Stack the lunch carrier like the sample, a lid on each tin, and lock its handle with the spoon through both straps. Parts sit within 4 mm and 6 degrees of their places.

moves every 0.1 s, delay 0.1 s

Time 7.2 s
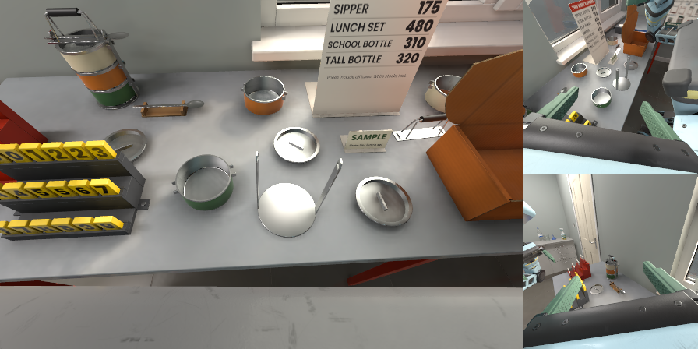C557 R518501310415506552550482585110e611560282 L437524272574551544537523410110e360564244

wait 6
R500499500e500499499 L500498500e501499499
R500493499e499494499 L500493500e499493496
R500485499e499487499 L500486499e498485492
R500478499501500500500e498480499 L500479499e497477491
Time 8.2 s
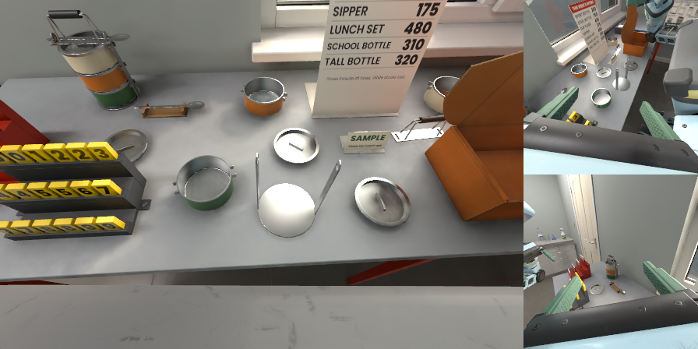C557 R518502310415506552550482585110e611559282 L437525273574551544537523410110e359562243

R500473499e498475499 L500473499501500500500e495471490
R500473499e498475500 L500473500e496471491
R500476499e498477498 L500476500e497474493
R500478500e499479497 L500478500e499477495
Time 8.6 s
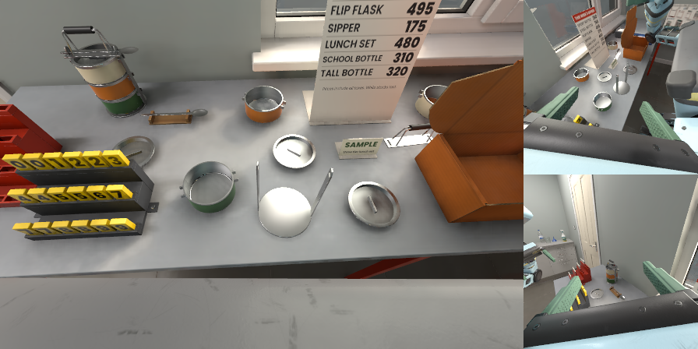C557 R518500313415506552550481585110e610558285 L437523275574550545537524410110e357559242

R500480500e500480496 L500479500e500479495
R500481500e500481495 L500480500e500480495
R500483501e500482494 L500483500e501482495
R500487501e501485492 L500486501e502486495
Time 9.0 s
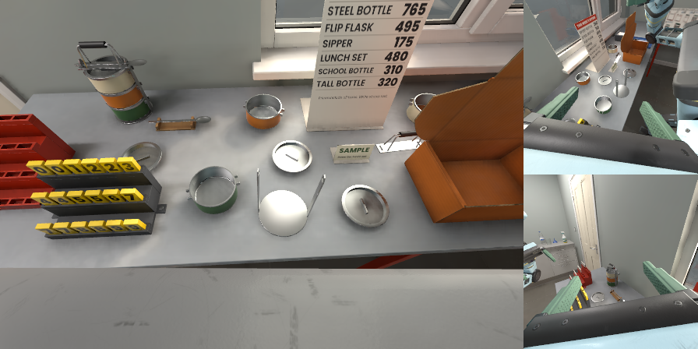C557 R518500316415506552550481585110e610559286 L437524279574550544537524410110e357560243

R500495502499500500500e501492490 L500493502499500500500e504493495
R500501503 L500500502e503499497
hold
hold
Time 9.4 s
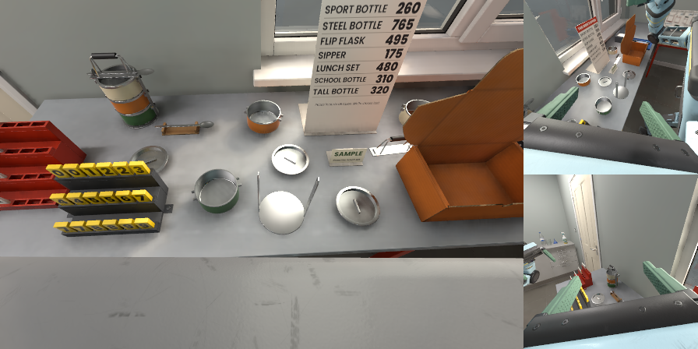C557 R518506321415507552550482585110e610565286 L437528283574551544537523410110e359566245

hold
hold
L498507513498497502460
L497516527496495503460
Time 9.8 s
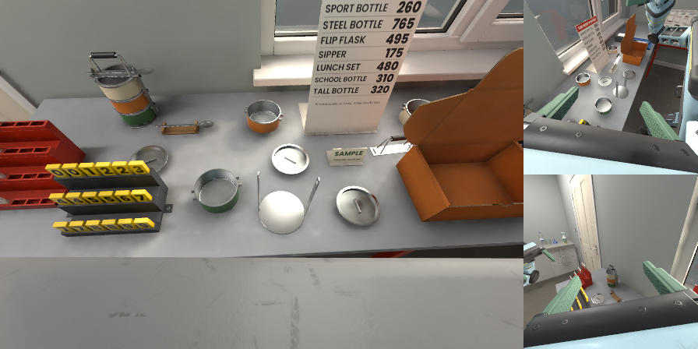C557 R518505320415506552550482585110e610564287 L437528283574551544538523410110e358565244

L500524536495493504460
L504531540494492505460
L507536539494492506460e496486500
L510538535494491505469e500491508
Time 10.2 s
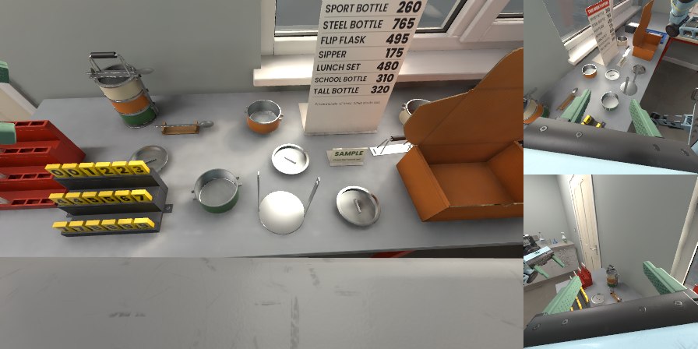C557 R518505320415506552550482585110e610564287 L438540299565560546545518413054e357561243

L513541531494491504500e506500517
L516543527493491504500e511510524
L519545522493491504500e516518528
L521545517493491505500e519523528
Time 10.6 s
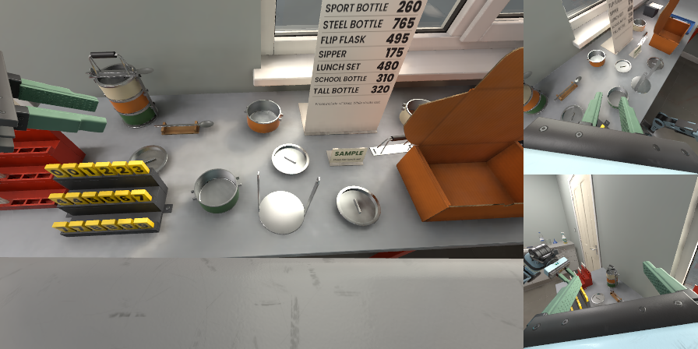C557 R518505320415506552550482585110e610564287 L444559312555569547555513417030e361564253

L523546511493491504500
L525545507493492504500
L526547502493492504500
L527545498493491503500
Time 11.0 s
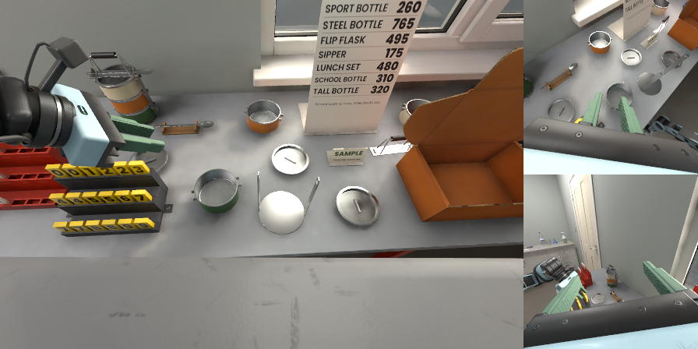C557 R518505320415506552550482585110e610564287 L455580316544578545564508424030e371576263

L528544494492492503500
L529544493492492503500
L530543491493492502500
L529542490494494502500
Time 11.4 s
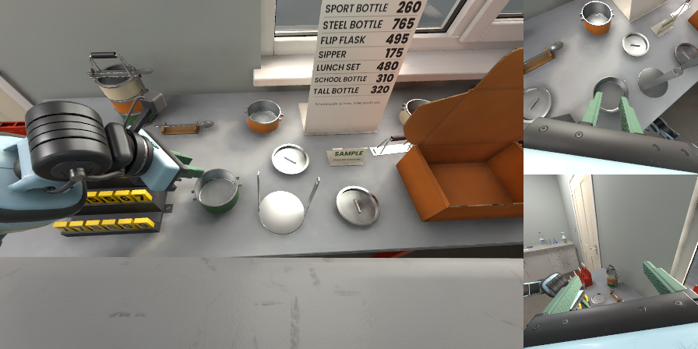C557 R518505320415506552550482585110e610564287 L468599313535584540573502432030e384589268

L526537492496496501500
L522529495
L513516497500500500500
L504505499
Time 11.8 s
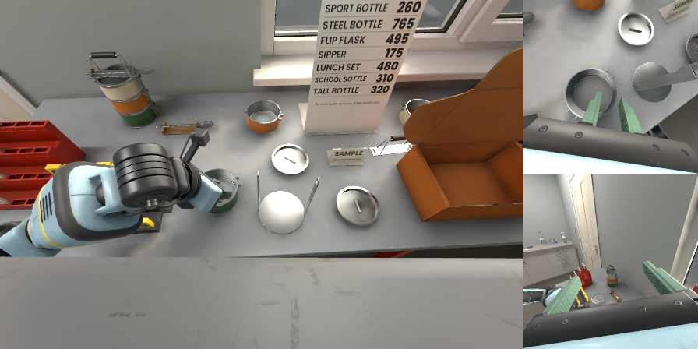C557 R518505320415506552550482585110e610564287 L479614310532587538576499435030e393596268

hold
hold
L503510500
L506520500500501500500
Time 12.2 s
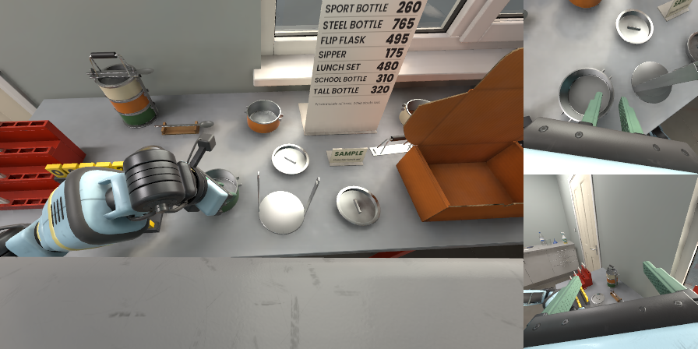C557 R518505320415506552550482585110e610564287 L479616310532587538576500435030e393597267

L506523501
L504522502
L503519502
L502513502
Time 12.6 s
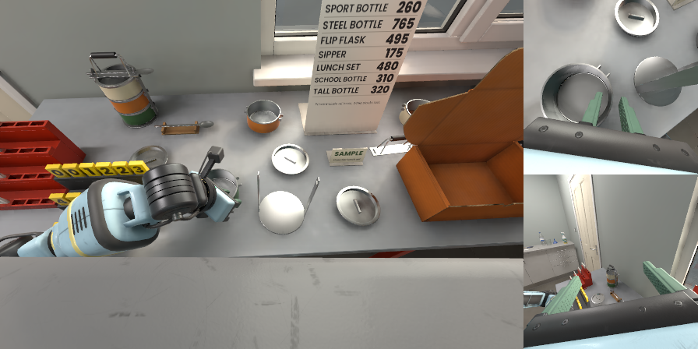C557 R518505320415506552550482585110e610564287 L482625311533587538576500435030e394600264

L501507501
hold
hold
L499500500500500500469
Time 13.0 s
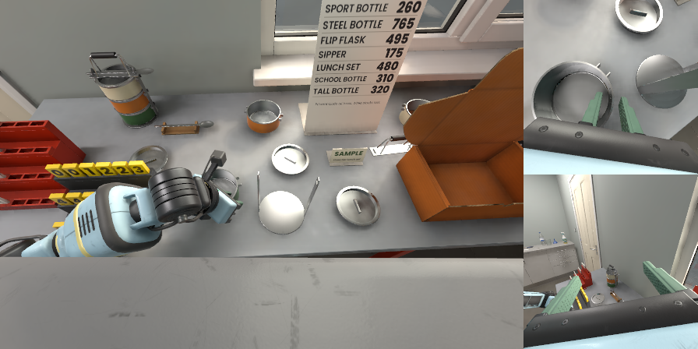C557 R518505320415506552550482585110e610564287 L482627311533587538576500435030e394600263

hold
hold
hold
hold
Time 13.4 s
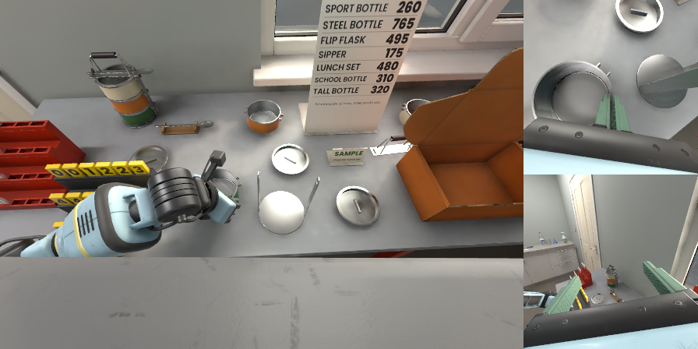C557 R518505320415506552550482585110e610564287 L482627311533587538576500435005e394600263

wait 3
L501489500500501500500
L501478500500502500500
L501467501500505500500
L502459503500509500500
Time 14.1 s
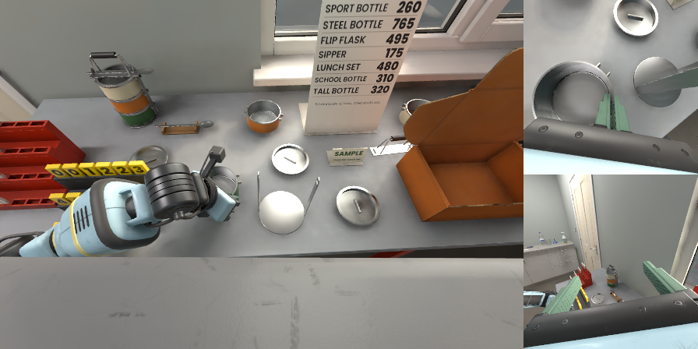C557 R518505320415506552550482585110e610564287 L482621311534587537574500433005e394598267

L503454504500512500500
L503452504500512500500
L502451504500512500500
L502451504500512500500
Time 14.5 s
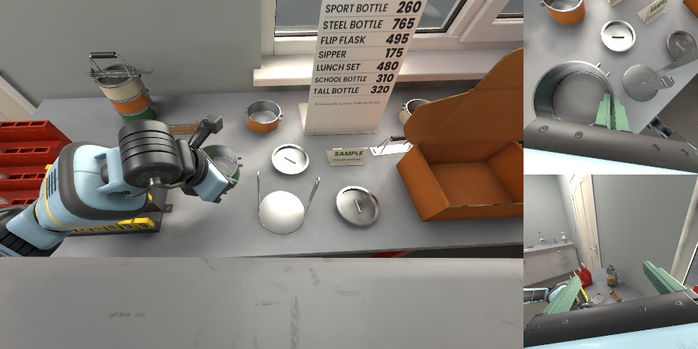C557 R518505320415506552550482585110e610564287 L483601313540587531562500421005e396588278

L503451504500512500500
L503453505500512500500
L503460504500510500500e500467520
L501469503500507500500e496469515
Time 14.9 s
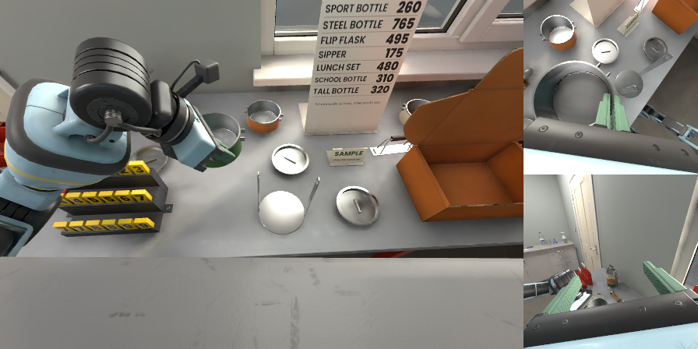C557 R518505320415506552550482585110e610564287 L484580315544587523546500411005e398575289

L500482501500504499500e497483507
hold
hold
hold
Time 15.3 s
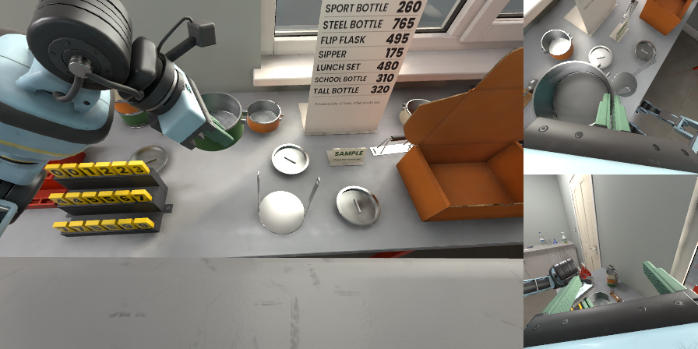C557 R518505320415506552550482585110e610564287 L484574315546587520541499409005e397571290

hold
L515500497
L530500494
L538501492501501501500
L540502492
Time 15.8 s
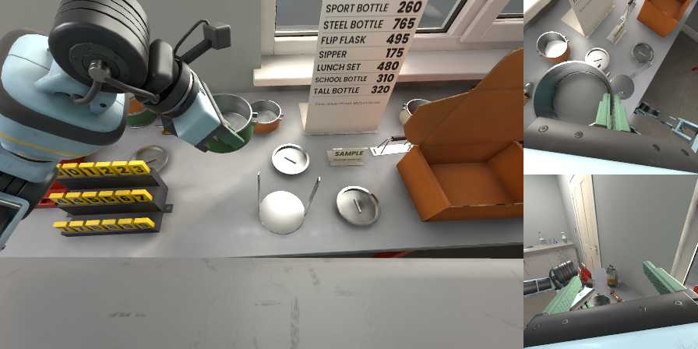C557 R518505320415506552550482585110e610564287 L493574313546587520541499409005e406571295

L541503492501501500500
L540504492501501500500
L538506491500501500500
L535509491500501500500
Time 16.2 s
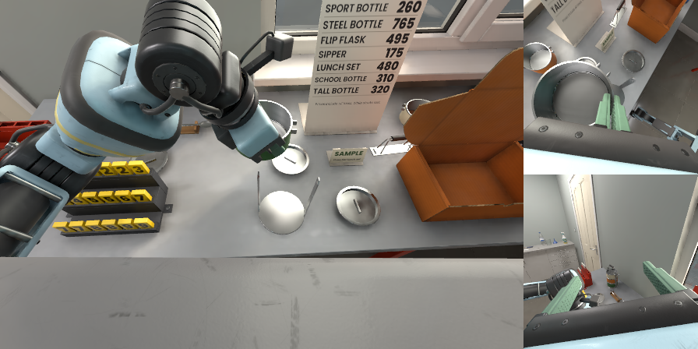C557 R518505320415506552550482585110e610564287 L510576309545587520540501408005e422570300

L525514491
L515518490
L505518488
L500516486
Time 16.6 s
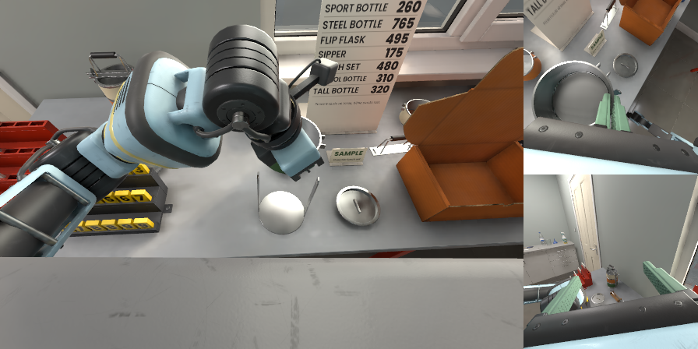C557 R518505320415506552550482585110e610564287 L520582305546587520539500408005e428574299

L498513486
L498510485
L498508486
L498508487
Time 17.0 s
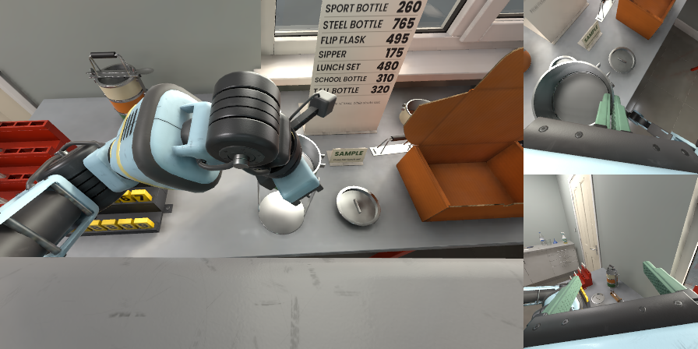C557 R518505320415506552550482585110e610564287 L520588298546587520539500408005e427578297

L499509490
L499511494
L499513497
L500516499
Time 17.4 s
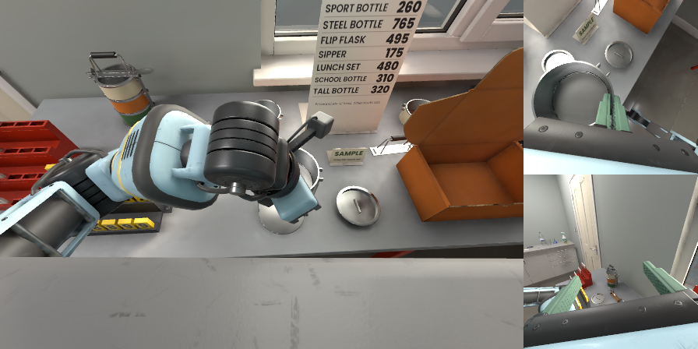C557 R518505320415506552550482585110e610564287 L519592295546587520539500408005e425581295

L500521500
L500528501
L499533501
L499536500
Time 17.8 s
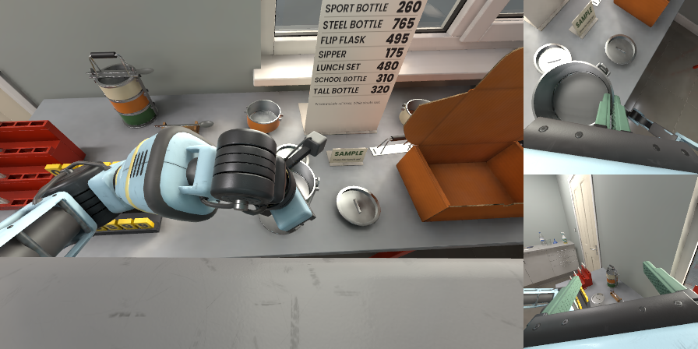C557 R518505320415506552550482585110e610564287 L519603295546587519539500408005e422587291

L499538500
L500537500
L500534500
L500529500
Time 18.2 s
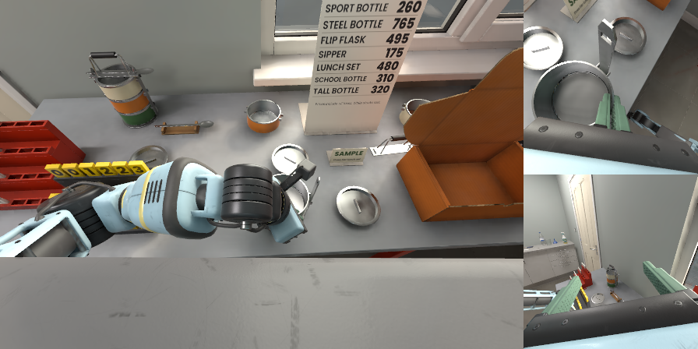C557 R518505320415506552550482585110e610564287 L519619295546587519539500408005e418593285

L499520500
L499511500500500501500
L500505501
hold
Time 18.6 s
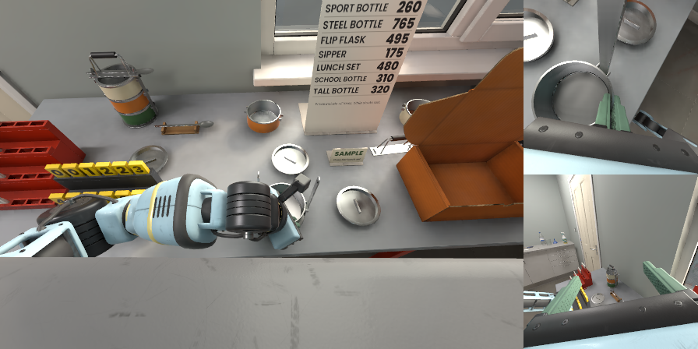C557 R518505320415506552550482585110e610564287 L519626295546587520539500408005e418595283

hold
L500502500
L500501500500499500515
hold
L500500500
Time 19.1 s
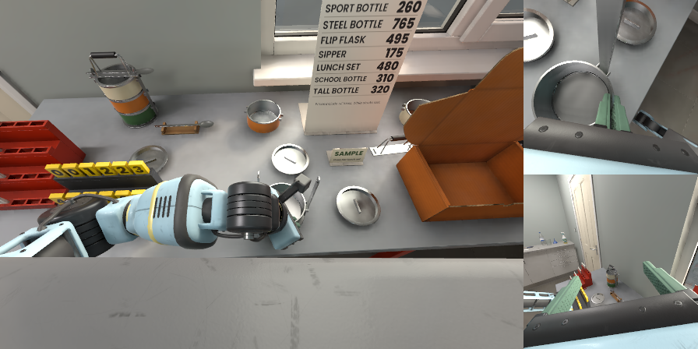C557 R518505320415506552550482585110e610564287 L519626295546587520539501408017e418596283

hold
L500497500
L500487500
L500475500
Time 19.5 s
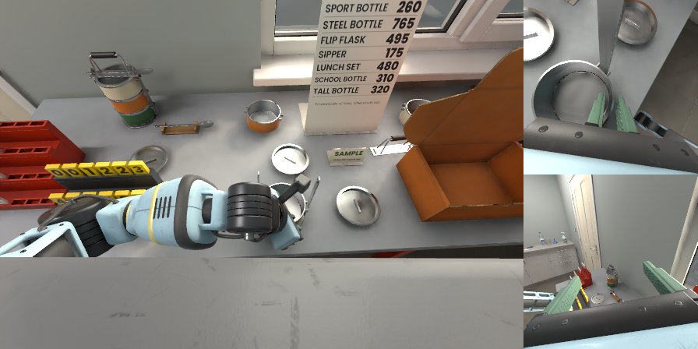C557 R518505320415506552550482585110e610564287 L519625295546587520539500408020e418595284

L500465500
L501461499
L501459499
L500458500
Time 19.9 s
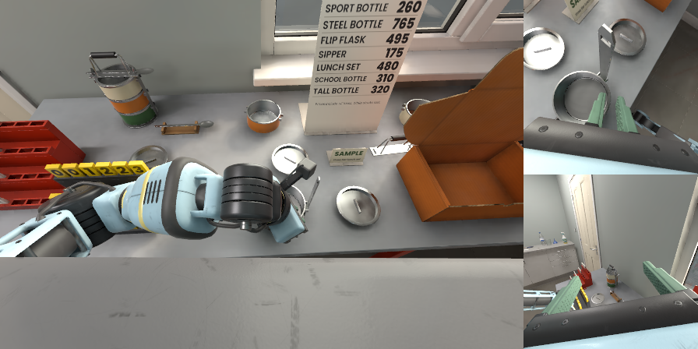C557 R518505320415506552550482585110e610564287 L519610295546587520539501408020e422589289

L500458500
L500459500
L501462500
L501467500
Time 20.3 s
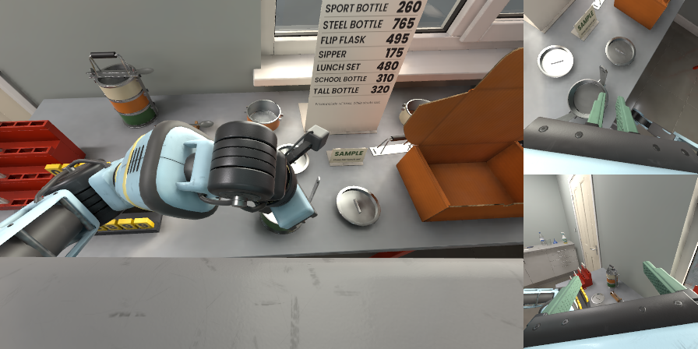C557 R518505320415506552550482585110e610564287 L519591295546587520540501408020e427580296

L500480500
hold
hold
hold
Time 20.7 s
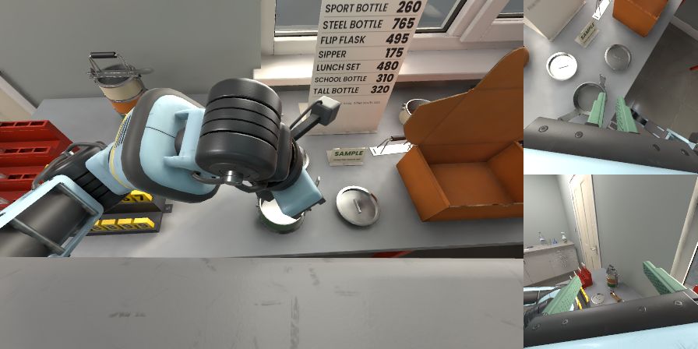C557 R518505320415506552550482585110e610564287 L519584295545587520540501408020e429577297

hold
R500517504497501495460 L487497506500498500500e482488503
R499536509493502489460 L473494512500495500500e467484503
R498546512491503486460 L462493517501491499500e461490497
R499550513490503485460 L456493521501487498500
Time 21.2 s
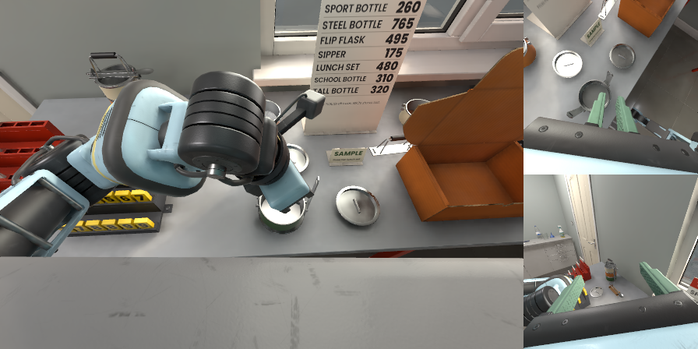C557 R518515323417519553550482585085e611565285 L511583298544587523544501410020e417573298

R500551513490503485460 L455494524500485499500
R500552513489503484465 L456497526500485499500
R501552513489503484500 L458501530501485499500
R500551512489503485500 L459506532501485499500
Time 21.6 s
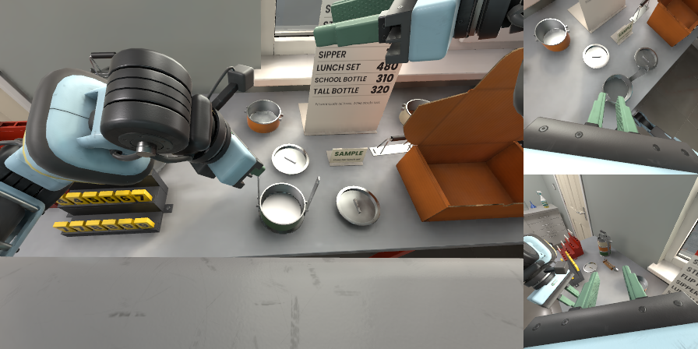C557 R517538329427546551550484585028e611566285 L491581309540585533563500422020e400572291

R501551512489504485500 L462513533501486499500
R501550512489504485500 L466518532501489500500
R501550512489503485500 L470518525500494500500
R501550512488503485500 L475515518
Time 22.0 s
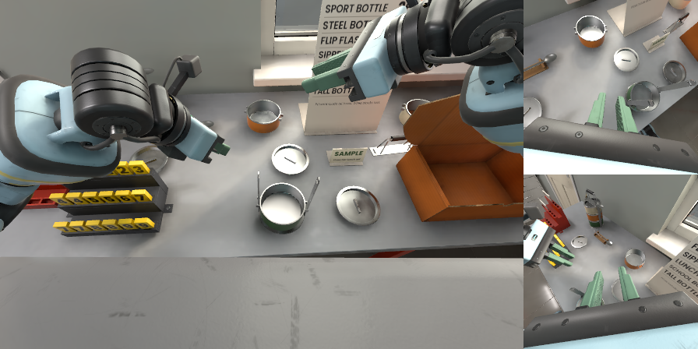C557 R518560334443569545551487585028e607567287 L476588323534585540576500435020e388574282

R501549511488503485500 L486509509
R502549510488503486500 L496503503
R502549510488503486500
R502549510488503486500
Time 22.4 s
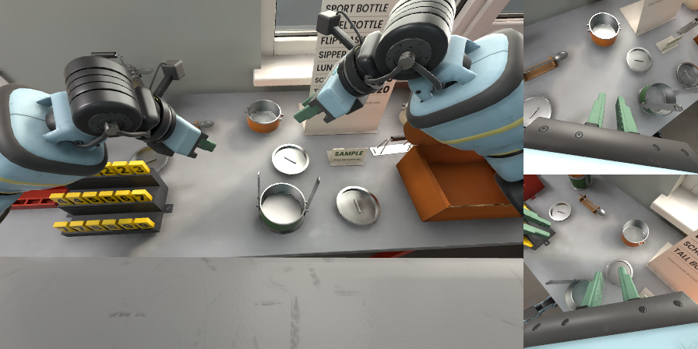C557 R518583339462586533552491585028e600569291 L470591327534585541577500436020e385574280

R501548511488504486500
R501548511488504486500
R502548510488503487500
R502547510488503487500
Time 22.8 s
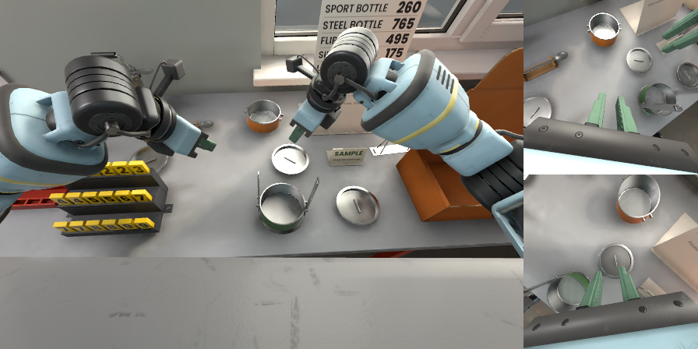C557 R519604344483597516555496583028e589572295 L470591327534585541577500436020e385574280

R501542509488503488500
R501535507490502490500
R501520504495501494500
R501506501499501498500
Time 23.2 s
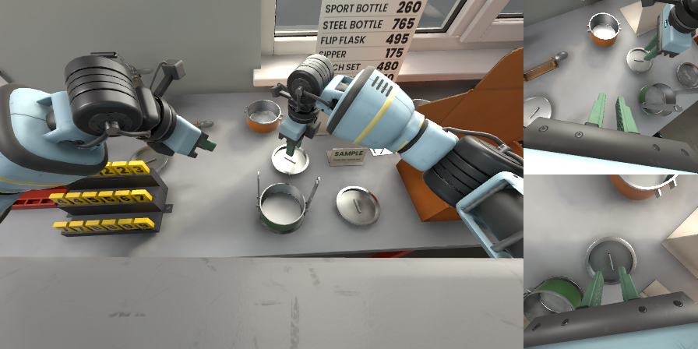C557 R519622348500600500558500582028e578573298 L470591327534585541577500436020e385574280

hold
R500500500
R499501500
R497508501500499500500
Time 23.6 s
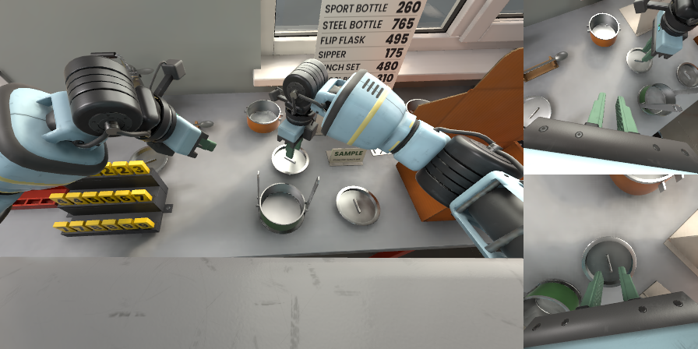C557 R519622348500600500558500581028e578573298 L470591327534585541577500436020e385574280

R496515501
R497518500
R498517500
R499514500
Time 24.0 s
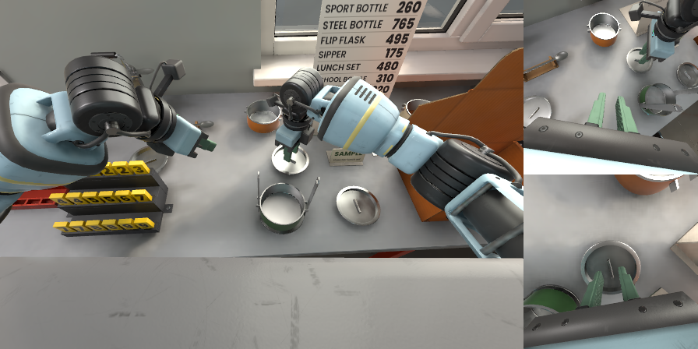C557 R518628348500600500558500582028e576576297 L470591327534585541577500436020e385574280

R499510500
R500505500500499500500
hold
hold
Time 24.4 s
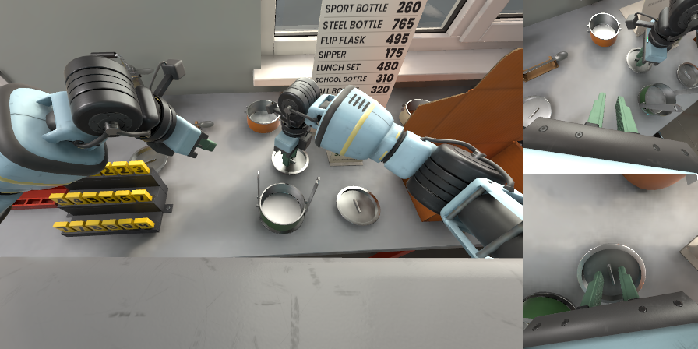C557 R518632348500600500557500582028e575577297 L470591327534585541577500436020e385574280

R500500500500500500472
hold
hold
hold
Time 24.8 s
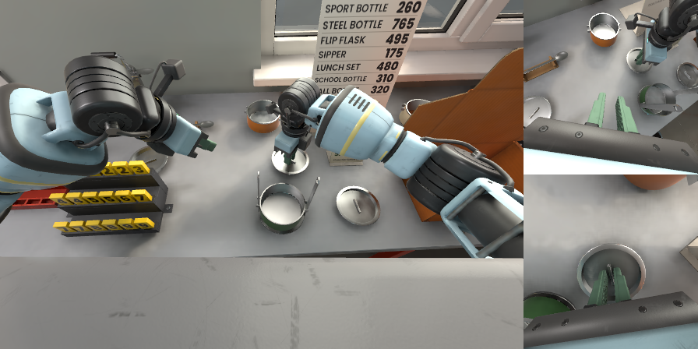C557 R518632348500600500557500582004e575577297 L470591327534585541577500436020e385574280

hold
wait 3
R500489499
R500477497500498500500
R501464495500494500500
